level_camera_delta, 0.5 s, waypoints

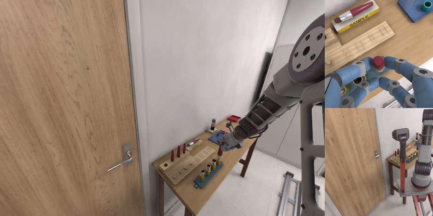R 382 455 548, -7 87 49, 99 1 12, 13, tips 18 -15 146, 18 14 146, -18 5 145, -18 -5 145. Base. Camera 617, 0 34 94, 100 0 0

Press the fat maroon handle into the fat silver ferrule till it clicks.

R500512500500500500487t500513495i500480492m500484492r500516492 B500500500
